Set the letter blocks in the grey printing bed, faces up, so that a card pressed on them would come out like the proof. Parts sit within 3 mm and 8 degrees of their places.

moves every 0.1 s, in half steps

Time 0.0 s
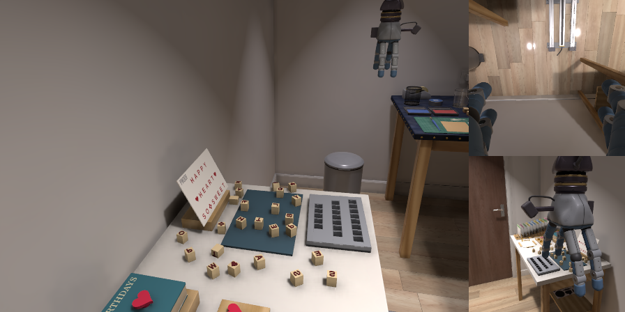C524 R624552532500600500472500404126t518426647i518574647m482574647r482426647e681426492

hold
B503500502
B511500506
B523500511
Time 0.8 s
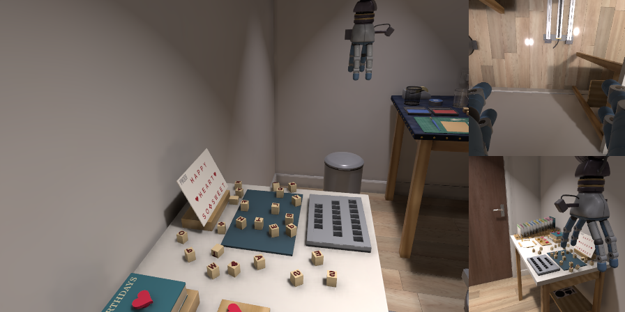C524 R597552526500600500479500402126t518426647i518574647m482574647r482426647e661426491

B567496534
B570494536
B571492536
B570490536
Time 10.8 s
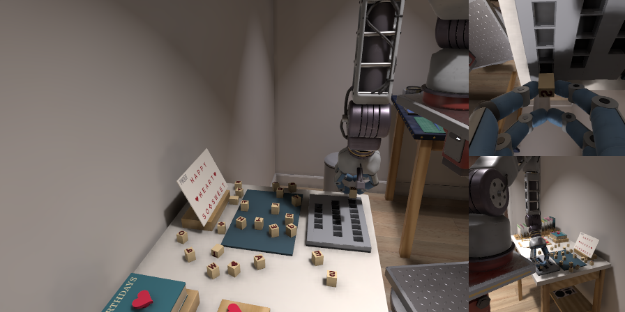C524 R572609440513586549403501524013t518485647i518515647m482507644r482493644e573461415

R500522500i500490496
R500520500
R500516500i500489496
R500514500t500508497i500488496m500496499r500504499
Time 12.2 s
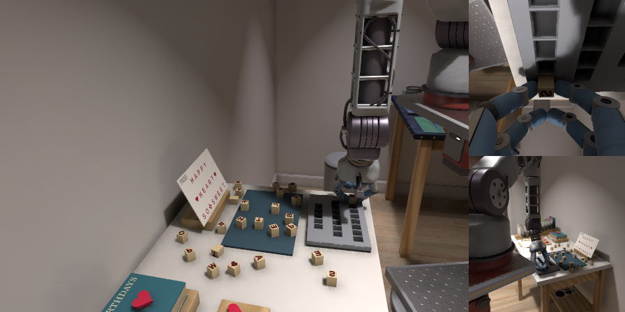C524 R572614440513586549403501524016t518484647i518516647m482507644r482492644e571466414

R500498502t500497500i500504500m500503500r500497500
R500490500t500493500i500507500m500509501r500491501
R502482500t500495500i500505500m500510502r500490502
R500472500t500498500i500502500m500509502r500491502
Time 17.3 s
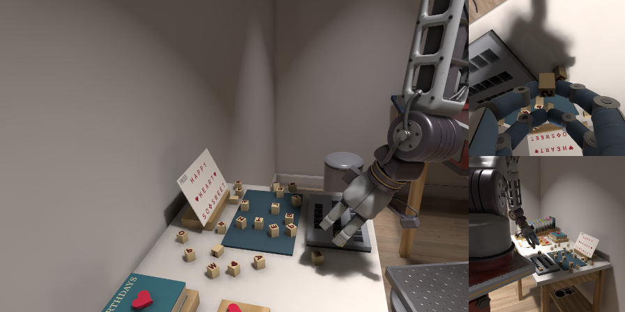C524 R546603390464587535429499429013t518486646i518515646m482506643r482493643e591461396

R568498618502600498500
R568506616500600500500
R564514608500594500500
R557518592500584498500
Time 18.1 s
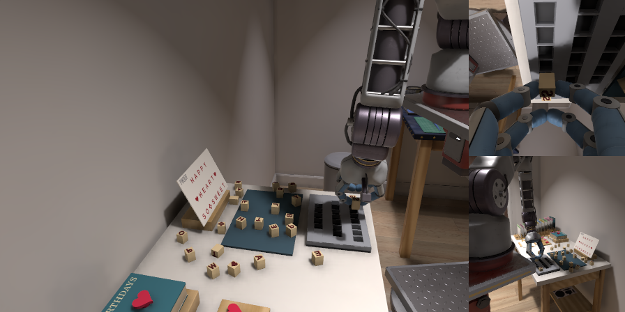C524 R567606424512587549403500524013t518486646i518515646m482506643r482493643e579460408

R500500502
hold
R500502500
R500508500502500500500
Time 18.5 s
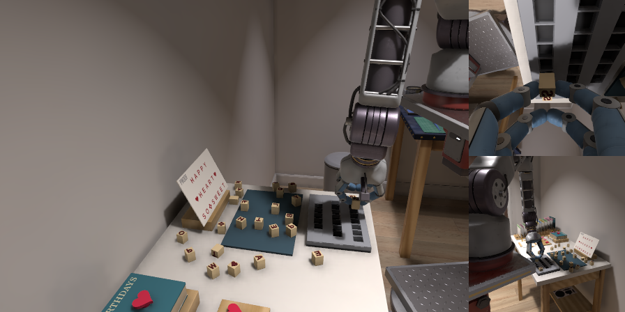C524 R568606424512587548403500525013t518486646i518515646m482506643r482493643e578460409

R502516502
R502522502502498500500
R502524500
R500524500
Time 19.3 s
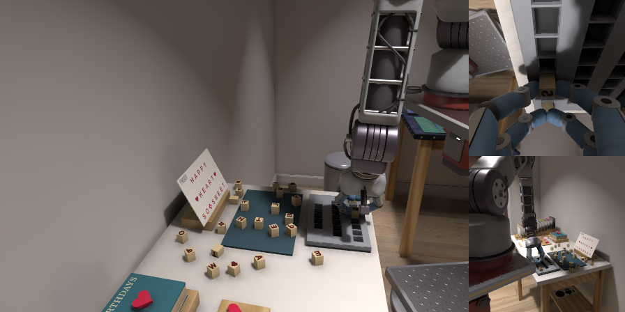C524 R568614424512586549403500524013t518486646i518515646m482506643r482493643e576467406

hold
hold
hold
Rt500505498i500492497m500498499r500503499
R500502500t500501500i500499500m500499500r500501500
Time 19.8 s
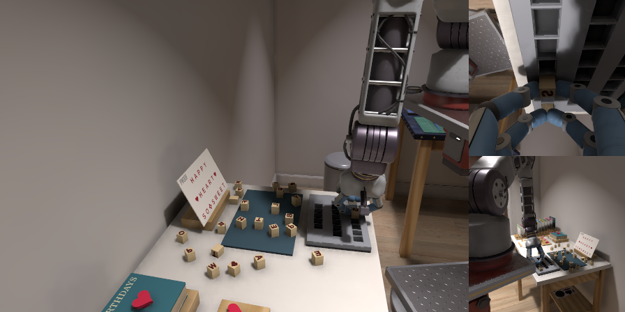C524 R568614424512586549403500524014t518486646i518516646m482506643r482493644e576468406

Rt500499500i500501500m500501500r500499500
R500500502
Rt500499500i500501500m500501500r500499500
R500498500t500499500i500501500m500502500r500498500
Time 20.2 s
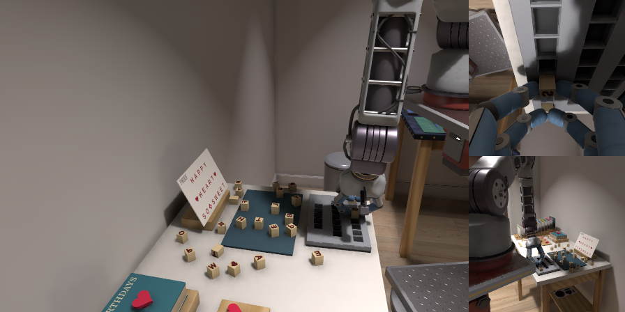C524 R568614424512586549403500524017t518485647i518518646m482508644r482492644e576468406

R500490500t500495500i500504500m500504500r500496500
R500480500t500494500i500505500m500509502r500491502
R500472500t500496500i500504500m500510502r500490502
R498470500500502500500i500501500m500508502r500492502
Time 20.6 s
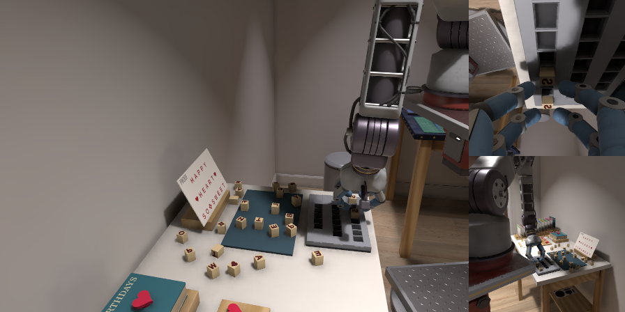C524 R568610424512586549403499524027t518479647i518522646m482517645r482483645e577465407

R490478494500514500500i500499500m500505501r500495501
R480488489502528500500m500503501r500497501
R463492479502550498500
R449492474502570498500
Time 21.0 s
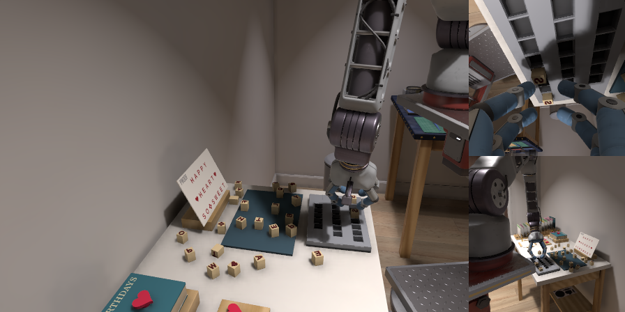C524 R563607421524586545412500547026t518479647i518521646m482520646r482480646e575464410

R435492468502584498500
R431492462502592498500m500501500
R429492460502594498500
R429492460500594496500
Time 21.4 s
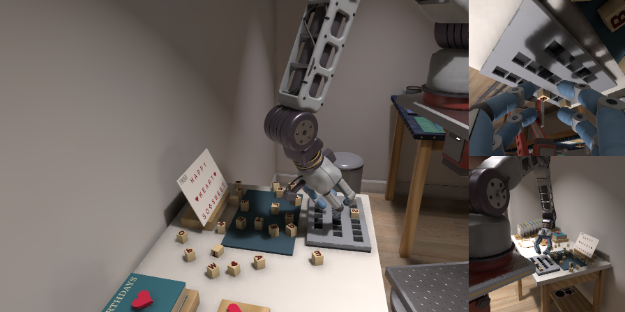C524 R550605413548585523458499591026t518479647i518521646m482521646r482480646e564470420

R427494463500594496500
R425496463500594498500
R425498461500594498500
R427498461498596498500
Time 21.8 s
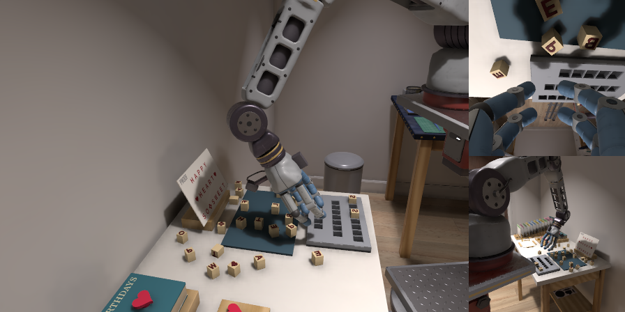C524 R535604404554583488523499597026t518479647i518521646m482521646r482479646e555476430

R425500463498596498500
R423500463498594498500
R423502463496594498500
R425502465496594498500
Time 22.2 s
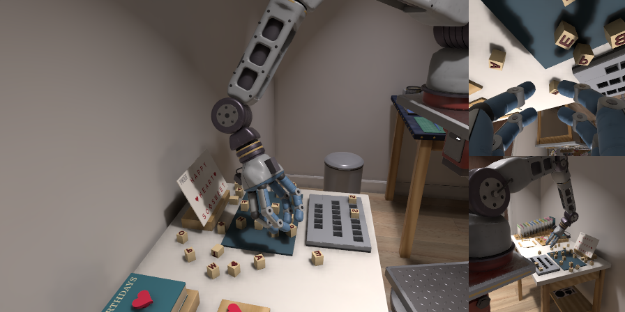C524 R518604395536582455578499562026t518479647i518521646m482521646r482479646e552478438

R425504465496596500500
R423506465498596500500
R425508465498596500500
R425508465496594502500
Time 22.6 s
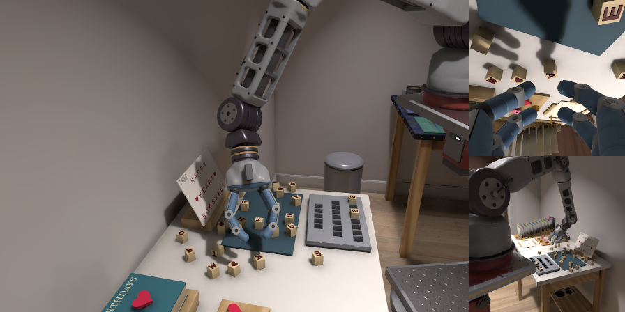C524 R501605387501581441600499500026t518479647i518521646m482521646r482479646e552477440

R427508466496592502500
R429510468498590502500
R437510472500582502500
R449510476500572504500
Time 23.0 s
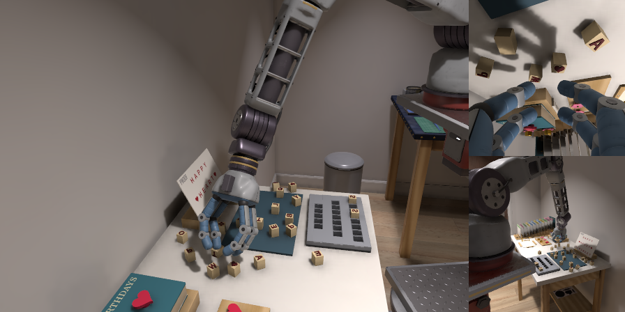C524 R486607381466579449583499444026t518479647i518521646m482521646r482479646e554477433

R459510481500558502500
R469510485502544502500
R480506489502528502500
hold
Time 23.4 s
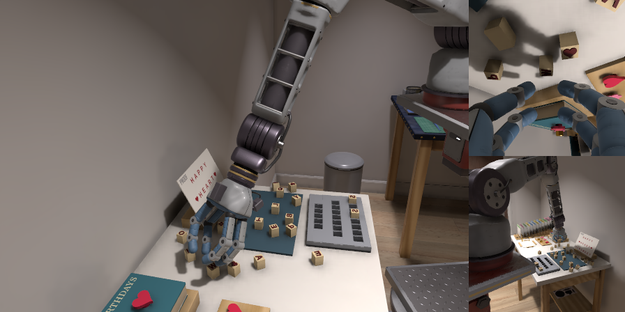C524 R479608379453579460564500423026t518479647i518521646m482521646r482479646e556480426

R498500498500504500500
hold
hold
hold
R500512500
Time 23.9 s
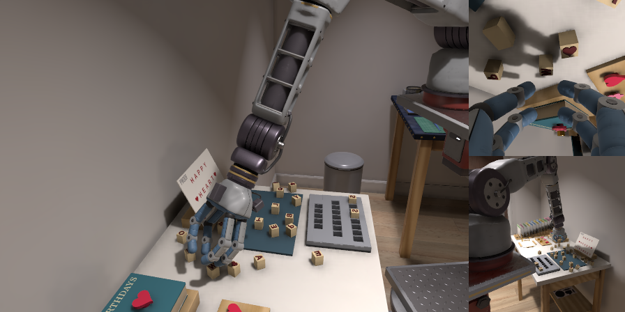C524 R479608379452579461564500423026t518479647i518521646m482521646r482479646e556480425

R498524500500502500500
R498532500
R500530500
R500524500
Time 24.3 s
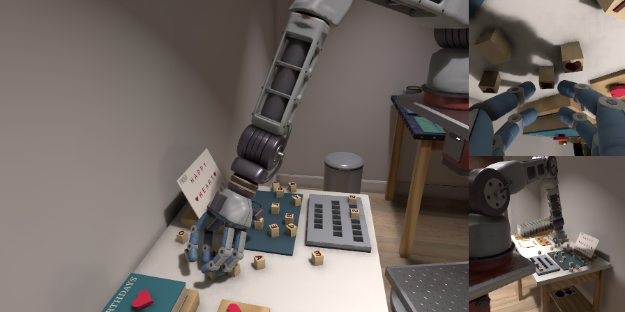C524 R479614379452579461563500422026t518479647i518521646m482521646r482479646e555484425

R500518500
hold
hold
hold
hold
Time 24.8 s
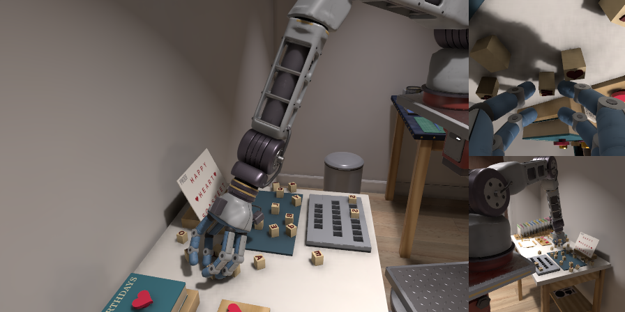C524 R479616379452579461563500422026t518479647i518521646m482521646r482479646e555486424

Rt500502500i500499500m500499500r500501500
R500502498t500505500i500495500m500495500r500505500
hold
R500500500t500505500i500495500m500495500r500505500
R500496500t500504500i500495500m500495500r500505500
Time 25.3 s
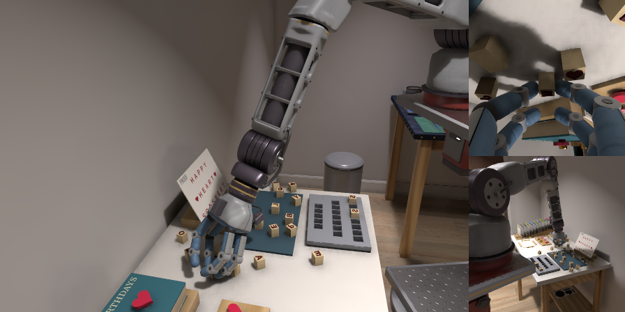C524 R479616379452579461563500422016t518485647i518517647m482516646r482485647e555486424

R500494500t500502499i500498499m500498499r500502499
R500484500t500504498i500493497m500494498r500506498
R500470500t500508497i500488495m500491496r500510496
R500456500t500509497i500487495m500490496r500510496
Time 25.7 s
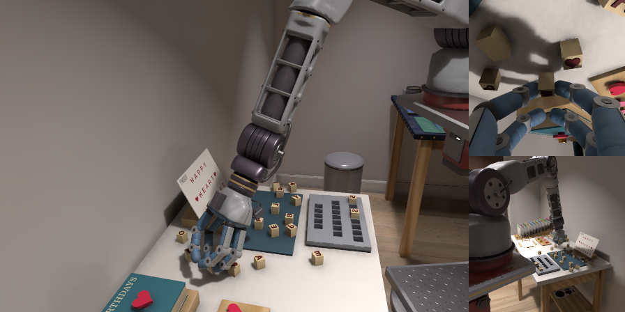C524 R479611379452579461563500422014t518486646i518515646m482508644r482493644e555483425

R504452502t500510496i500486495m500492497r500508497
R518462507500496500500
R539480517500492500500
R571490530502484500500
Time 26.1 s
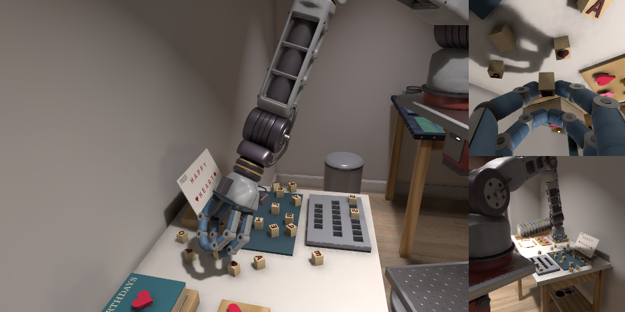C524 R484605381453579459566500425013t518486646i518515646m482507643r482494643e558476426

R597486539500478500500
R618486548500474500500
R626490552500472498500
R632492553500470498500
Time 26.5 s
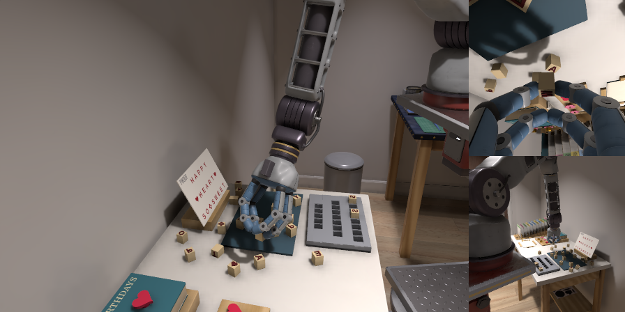C524 R508602390461579452578500438013t518486646i518515646m482507643r482494643e561465431

R632496553500470498500
R634500555500470498500
R632504553500470500500
R632508555500470500500
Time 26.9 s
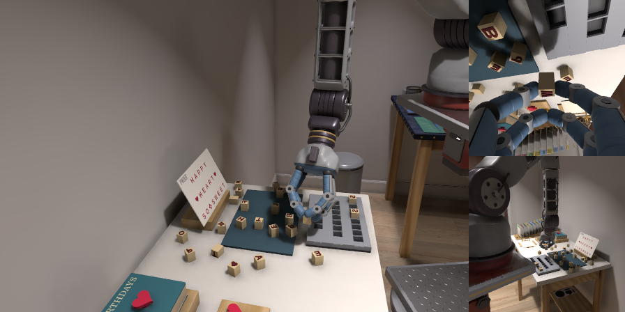C524 R535602401472579445589501455013t518486646i518515646m482507643r482494643e562459437

R630512552500470498500
R620514550500474498500
R606516542500476498500
R581514533500482498500
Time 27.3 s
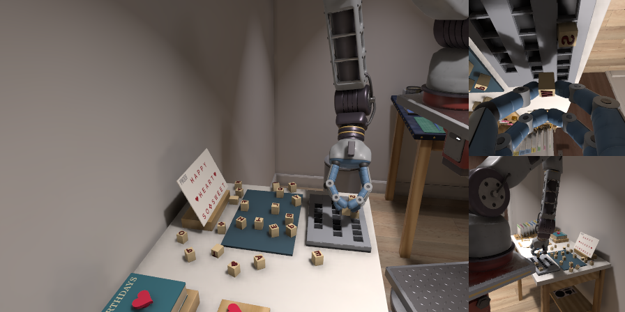C524 R559605411482579441596500471013t518486646i518515646m482507643r482494643e559461443

R557510522500486500500
R528504511
hold
R500500500500500498500
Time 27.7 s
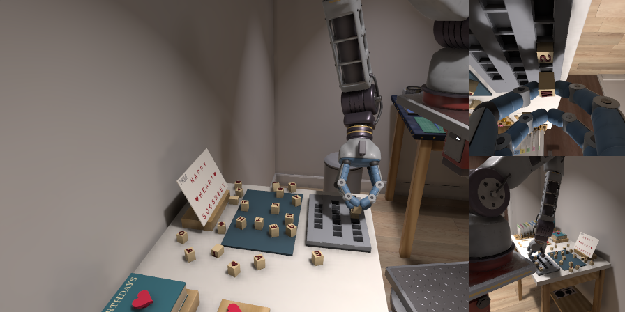C524 R565606413485579441597501476013t518486646i518515646m482507643r482494643e557463445

hold
hold
R498510498498502500500
R496518496
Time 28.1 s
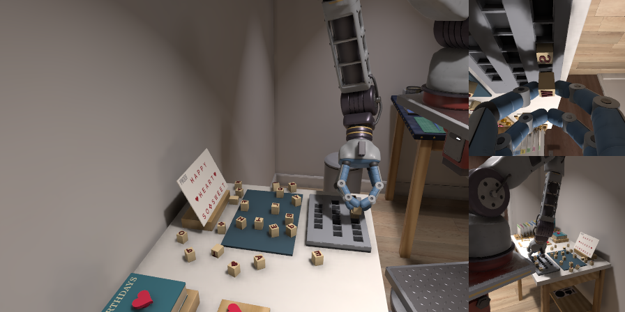C524 R565607412485579440597500475013t518486646i518515646m482507643r482494643e557464445

R496524496498502500500
R498524498
R500524500
R500520500
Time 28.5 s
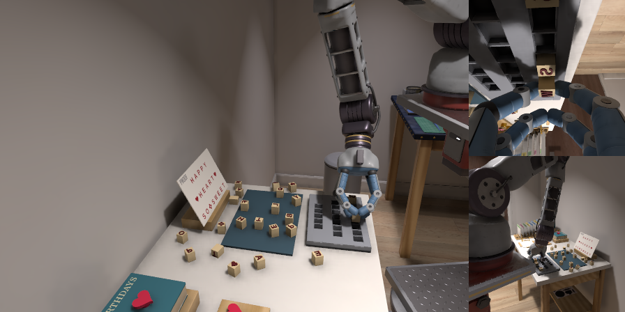C524 R564612412484578440597500474013t518486646i518515646m482507643r482494643e554470444

R500516500
R500512500
hold
hold
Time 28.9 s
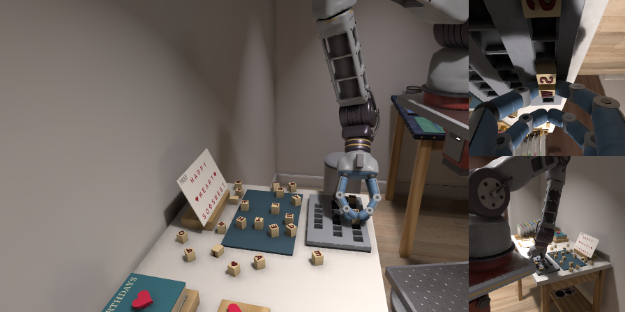C524 R564614412484578440597500474013t518486646i518515646m482507643r482494643e553473444

hold
R500502500t500505498i500493498m500498499r500502499
Rt500501500i500499500m500499500r500501500
Rt500499500i500501500m500501500r500499500
R500500500
R500498500t500499500i500501500m500501500r500499500
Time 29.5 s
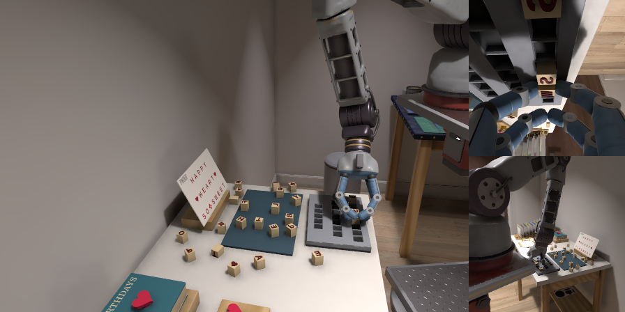C524 R564614412484578440597500474016t518484647i518516646m482508644r482493644e553473444

R500496500i500501500m500502500r500498500
R500490500t500495499i500505499m500505500r500495500
R500482500t500495500i500505500m500509502r500490502
R500472500m500509502r500490502
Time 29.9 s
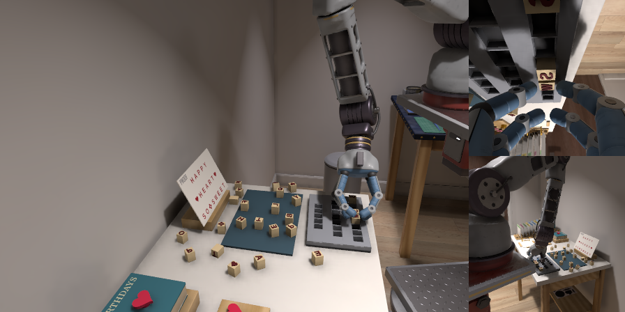C524 R564612412484578440597500474024t518480646i518520646m482512644r482488644e553471444

R498468498500498500500i500501500m500508502r500492502
R494476492502488500500r500495501
R490486486502474500500i500499500m500503501r500497501
R479490477502454500500
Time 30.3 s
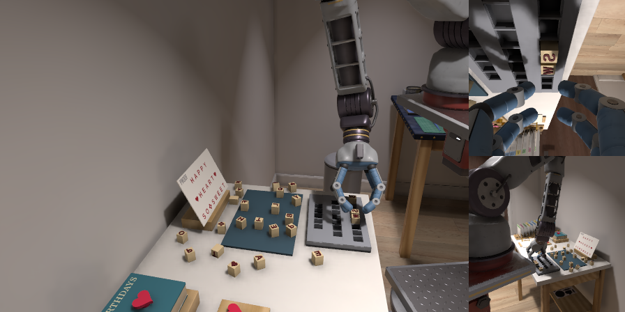C524 R563607411489579439598500482026t518479647i518521646m482520646r482480646e557464445

R471488471504438500500
R467488467506430500500
R467490465506430502500
R467492465504428502500
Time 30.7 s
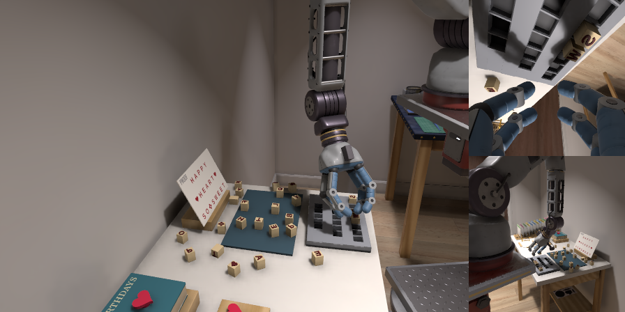C524 R558605404516581443596500527026t518479647i518521646m482521646r482479647e560460443

R465494465504424502500
R465498463506422504500
R463502461506416504500
R461504459504412506500
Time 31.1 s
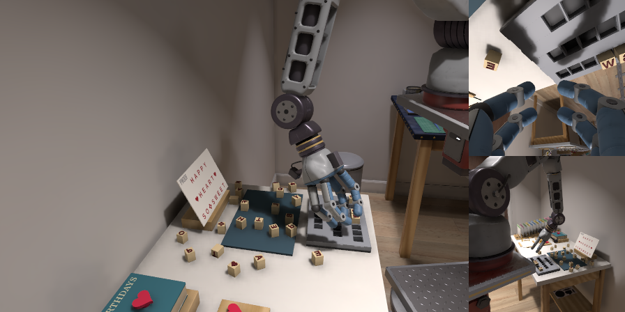C524 R551604397541583462568500573026t518479647i518521646m482521646r482479647e560465434

R457508461504408506500
R459512461504408506500
R461516463502414506500
R465516467500424506500
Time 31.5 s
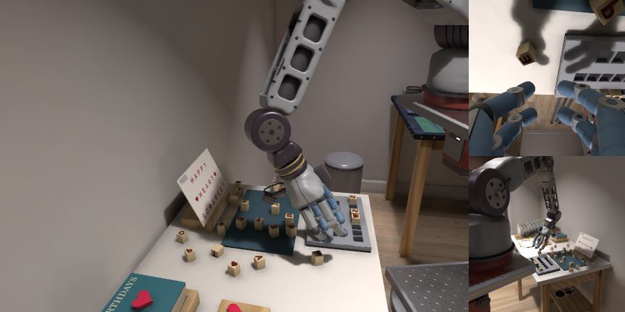C524 R543606390552585494511500599026t518479647i518521646m482521646r482479647e560477420

R473512477500442504500
R481510483500460504500
R490506492500480502500
R496502496500492502500
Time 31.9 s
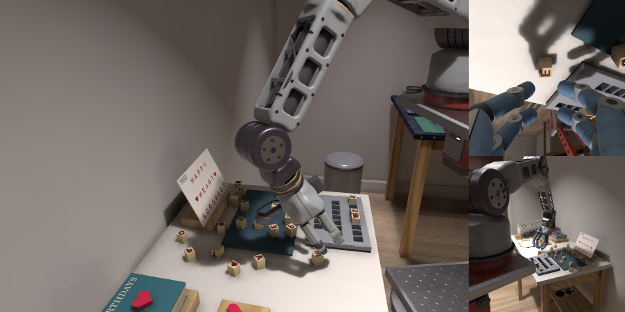C524 R539608387549587510480500598026t518479647i518521646m482521646r482479647e561484414

hold
hold
hold
hold
R502512500
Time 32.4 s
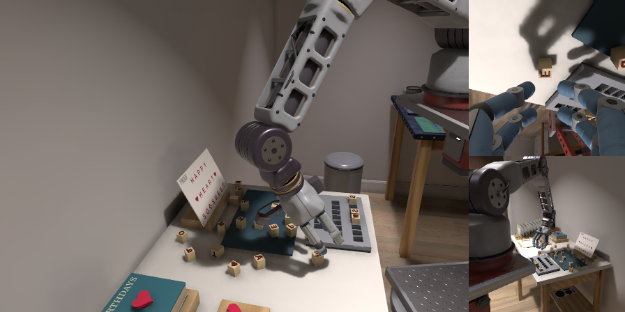C524 R538608387549587511479500598026t518479647i518521646m482521646r482479647e561483414

R504526500
R504534500
R502530498
R500522498
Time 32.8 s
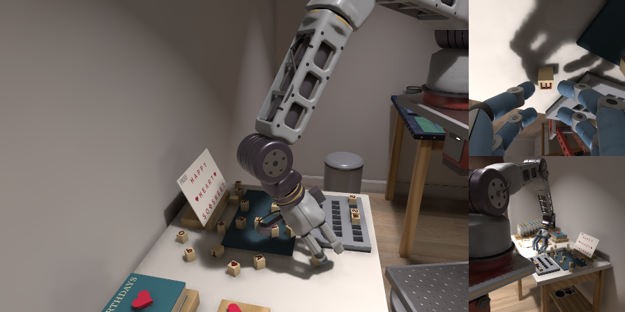C524 R539614387549587510480500598026t518479647i518521646m482521646r482479647e561488413

R500516500
R500510502
hold
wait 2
R500500498t500504500i500497500m500497500r500503500
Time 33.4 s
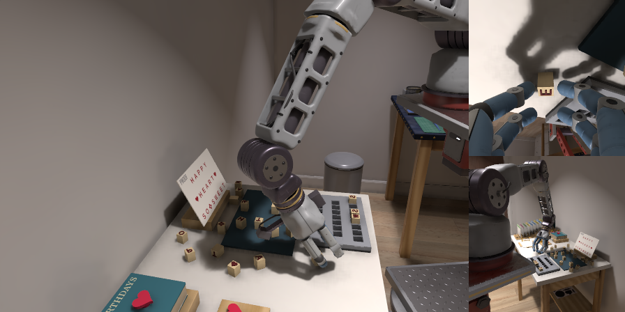C524 R539616387549587510480500598026t518479647i518521646m482521646r482479647e560489413

Rt500505500i500496500m500495500r500505500
Rt500505500i500496500
R498498500t500505500i500496500m500495500r500505500
Ri500496500m500496500r500504500
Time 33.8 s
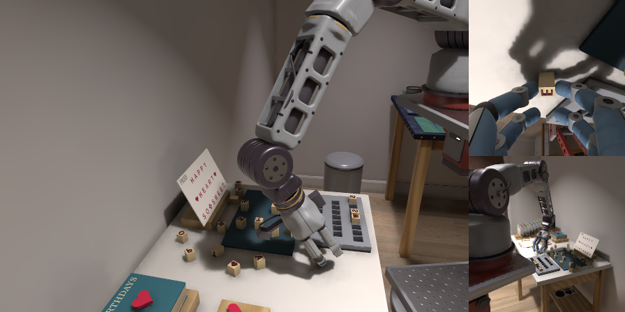C524 R539616387549587510480500598016t518485647i518517646m482516646r482484647e560490412

R500494500t500501500i500499500m500499500r500501500
R500484500t500504498i500494498m500495498r500505498
R500470500t500508497i500489496m500491496r500509496
R500456500t500509496i500487494m500489495r500511495
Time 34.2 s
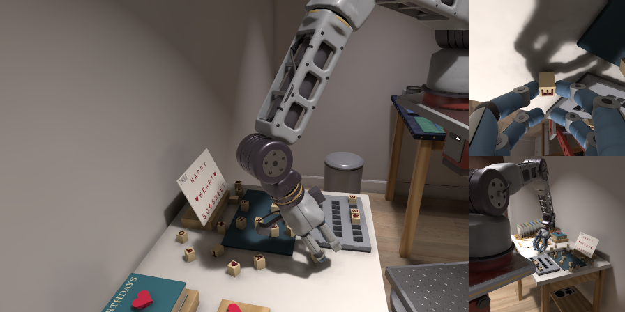C524 R539613387549587510480500598014t518486647i518516646m482510645r482490645e561487413

R502452502500498498500i500487495
R510460510500488498500t500510496i500486495m500494498r500506498
R523476523500472498500
R543482539500450500500
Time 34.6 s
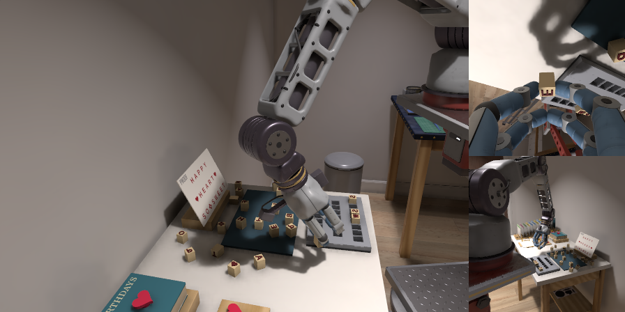C524 R541605389548586514471500596013t518486646i518515646m482506643r482494643e563480413

R558484554500430500500
R572488566500416500500
R577498571500408500500
R572506568500412500500
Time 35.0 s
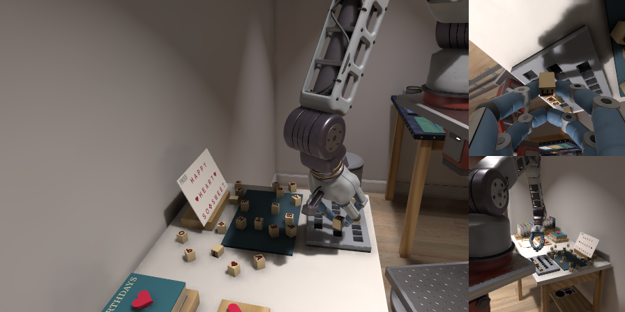C524 R554603402533587537425500566013t518486646i518515646m482506643r482494644e572468409

R562514558500422500500
R548516544502440500500
R533514529502458500500
R516508513500480500500
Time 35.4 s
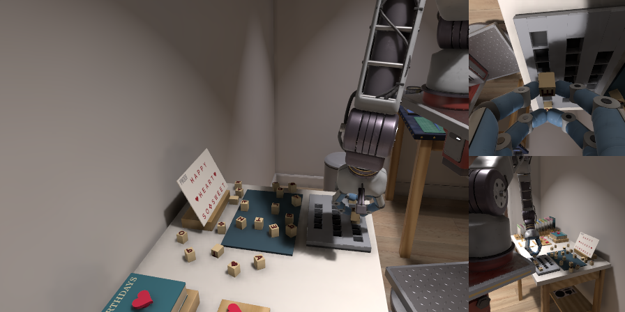C524 R564606412514587548404500527013t518486646i518515646m482506643r482494644e580463405

R506502506500494500500
hold
hold
R502510502500502502500
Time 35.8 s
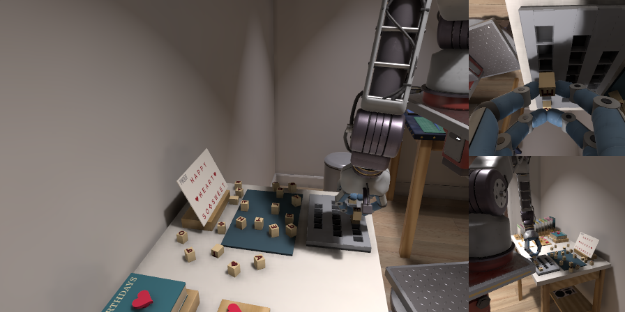C524 R564606413513587548403500524013t518486646i518515646m482506643r482494644e580463404

R506518504500502504500
R506524504
R502524500
R498524500
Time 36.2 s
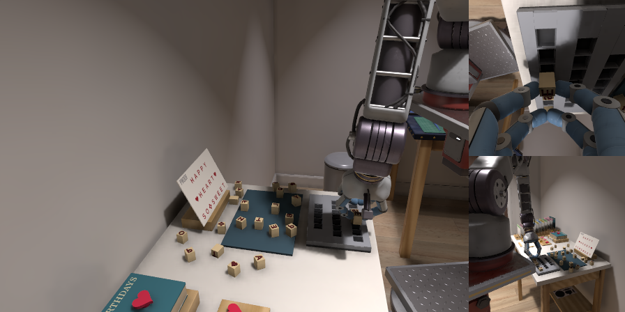C524 R565610413511587548403499525013t518486646i518515646m482506643r482494644e580466403

R500520500
R500516500
R500512498
R500508500
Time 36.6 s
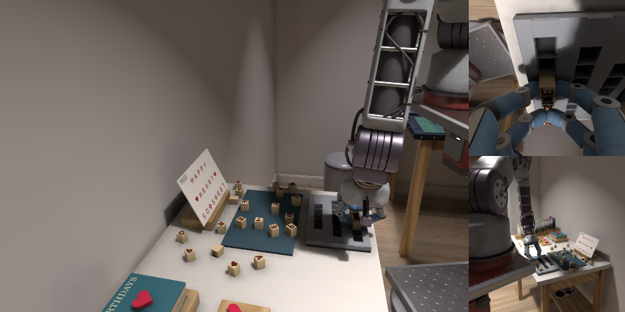C524 R565614413511587548403499525013t518486646i518515646m482506643r482494644e578469402

hold
hold
hold
Rt500505499i500493498m500497499r500503499
R500502500t500500501i500499500m500499500r500501500
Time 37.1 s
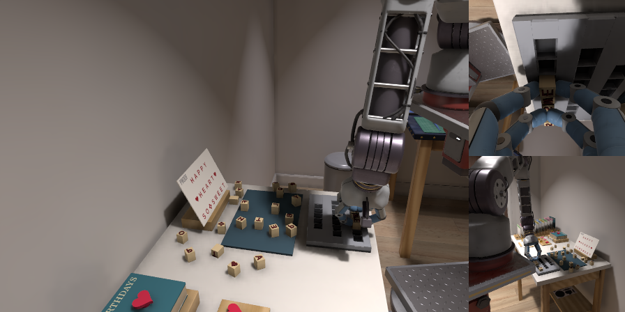C524 R565614413511587548403499525014t518486647i518516647m482506644r482494644e578469402

Rt500499500i500501500m500501500r500499500
R500500500
Rt500498500m500501500r500499500
R500498500t500498500i500501500m500501500r500499500
